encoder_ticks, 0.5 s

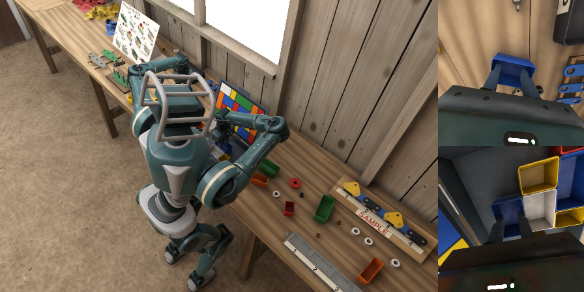R joints 104 -1 -111 101 -80 67 8, 336 72 49, 1 -1 -100, -100 0 -1, 28. L joints 97 70 -111 70 -82 77 -112, 467 540 40, 0 0 -100, 94 -35 0, 42. Torso joints 381. Base. Camera -382 -656 1274, 44 46 -77, 73 -68 1
3230,2033,781,3201,1136,2810,2142,28,3150,2843,781,2840,1113,2923,776,42,381,0,0,2048

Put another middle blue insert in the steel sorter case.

3223,2030,774,3198,1127,2802,2144,32,3150,2842,782,2838,1113,2923,775,42,380,0,0,2048
